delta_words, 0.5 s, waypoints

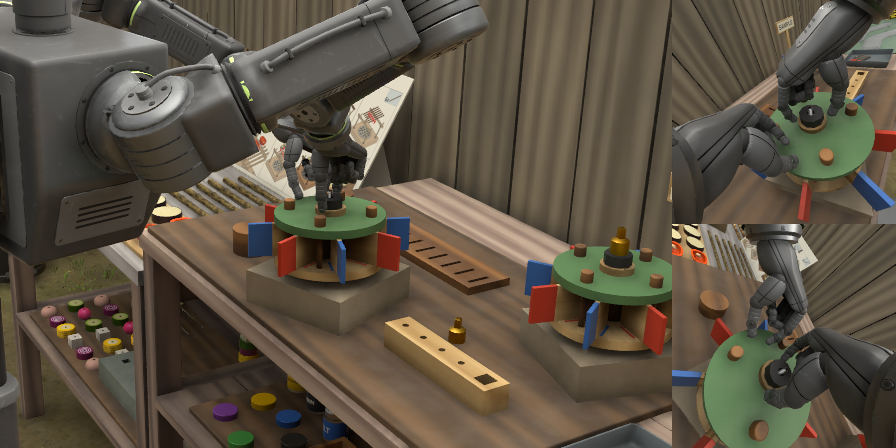R 8 536 1498, 0 100 -1, 36 1 93, 29, tips 13 11 104, 14 67 105, 5 37 56, -8 35 49, -18 34 44. L -22 547 1551, 1 91 -42, -100 0 -1, 9, tips 13 -24 104, 13 -54 105, 5 -37 63, -8 -34 56, -18 -33 50. Base. Camera 705, 1 36 93, 100 -3 0

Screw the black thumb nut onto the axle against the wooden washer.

R right 1 away 1 tipaway 1 ccw 48 close 1t500500500i498500500m500500506r500499505l501499505 L down 2 tipaway 0 close 1t500500500i499500500m500500499r500500500l500500500 B500500500
